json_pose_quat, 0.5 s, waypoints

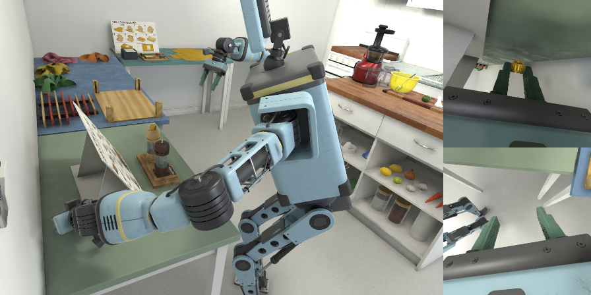R 404 -324 241, 25 42 -87, 86 -51 0, 66. L 635 449 35, 73 -44 -53, 52 85 1, 23. Base. Camera 129 1023 678, 11 -87 -49, -98 -18 11
{"right": {"position": [0.404, -0.324, 0.241], "rotation": [0.126, -0.841, -0.479, -0.218], "gripper": 0.066}, "left": {"position": [0.635, 0.449, 0.035], "rotation": [0.469, 0.240, 0.841, -0.126], "gripper": 0.023}, "base": [0.000, 0.000, 0.000]}

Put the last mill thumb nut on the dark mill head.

{"left": {"position": [0.492, 0.482, 0.101], "rotation": [0.462, 0.279, 0.829, -0.150], "gripper": 0.000}}
